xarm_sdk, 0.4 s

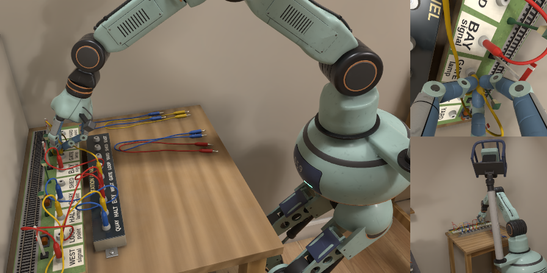R 673 -105 73, 43 -2 -90, 89 -13 43, 7, tips 0 -10 145, 10 4 145, -12 6 146. Base. Camera 557 744 612, -24 -80 -55, -96 29 0
arm.set_servo_cartesian([672.8, -105.2, 73.2, 154.3, -2.1, 82.8])
arm.set_gripper_position(42)
arm.move_thumb(0.0, -10.3, 144.7)
arm.move_index(10.0, 3.7, 145.2)
arm.move_middle(-12.0, 6.3, 145.7)
base.move(0.0, 0.0, 0.0)

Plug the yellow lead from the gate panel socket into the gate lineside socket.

arm.set_servo_cartesian([675.3, -106.4, 81.9, 165.5, -1.8, 70.2])
arm.set_gripper_position(112)
arm.move_thumb(0.0, -17.3, 146.7)
arm.move_index(15.0, 8.7, 147.2)
arm.move_middle(-15.4, 8.7, 147.0)
base.move(-0.1, 0.0, 0.0)
